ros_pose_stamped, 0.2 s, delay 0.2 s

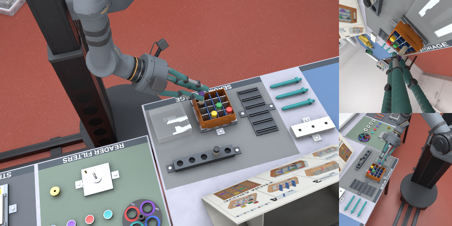R 271 -375 119, 80 -14 -58, -57 8 -82, 21. Camera 88 -939 924, 8 54 -84, 97 -24 -6
pose: {position: {x: 0.2709, y: -0.3749, z: 0.1190}, orientation: {x: -0.577, y: 0.675, z: -0.355, w: 0.293}}
gripper: {position: 0.0206}

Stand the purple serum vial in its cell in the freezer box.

pose: {position: {x: 0.2706, y: -0.3741, z: 0.1128}, orientation: {x: -0.578, y: 0.675, z: -0.353, w: 0.294}}
gripper: {position: 0.0177}
